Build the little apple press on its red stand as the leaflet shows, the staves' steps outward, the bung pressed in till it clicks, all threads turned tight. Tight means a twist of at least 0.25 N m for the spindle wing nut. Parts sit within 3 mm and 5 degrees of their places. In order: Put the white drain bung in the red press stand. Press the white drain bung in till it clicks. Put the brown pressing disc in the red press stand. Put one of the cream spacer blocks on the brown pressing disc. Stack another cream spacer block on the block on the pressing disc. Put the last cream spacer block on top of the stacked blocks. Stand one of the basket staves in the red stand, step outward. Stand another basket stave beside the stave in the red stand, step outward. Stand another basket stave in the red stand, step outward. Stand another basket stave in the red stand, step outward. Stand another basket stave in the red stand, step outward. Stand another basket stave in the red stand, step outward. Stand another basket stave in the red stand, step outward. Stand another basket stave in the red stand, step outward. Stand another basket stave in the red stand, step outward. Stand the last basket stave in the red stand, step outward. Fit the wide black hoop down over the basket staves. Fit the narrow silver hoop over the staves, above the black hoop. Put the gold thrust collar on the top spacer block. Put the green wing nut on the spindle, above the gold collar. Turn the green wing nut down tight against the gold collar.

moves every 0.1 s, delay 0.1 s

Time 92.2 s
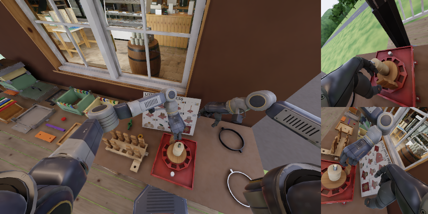C550 R560618328494600494427500568044t515506625i515588626m506543574r490540566l478539560e627563251 L519641322506600502460501591033t515477625i524429626m506429625r490460563l479461557e440589310

L472491503500480500500e461503492
L466500503499475501500e455508485
L462506504499471501500e452513477
L461509505499470500500e453515471
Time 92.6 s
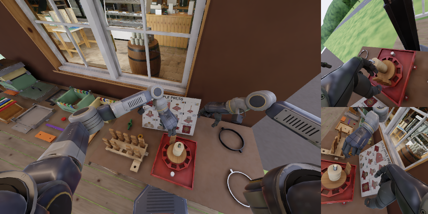C550 R560618328494600494427500568044t515506625i515588626m506543574r490540566l478539560e627563251 L506639324504600503431500573034t515477625i524429626m506429625r490460566l479461559e420592303

L461511505499469500500e456515467
L460511505500469501500
L460510504500470501500
L460510505499469500500
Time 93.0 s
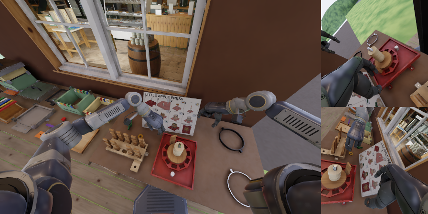C550 R560618328494600494427500568044t515506625i515588626m506543574r490540566l478539560e627563251 L489644327502600504405500532034t515477625i524429626m506429625r490460566l479461560e402599287

L460511505499469500500e474511459
L460511505499470500500e478508459
L460510505499470500500e483509459
L461510505499469500500e488510460
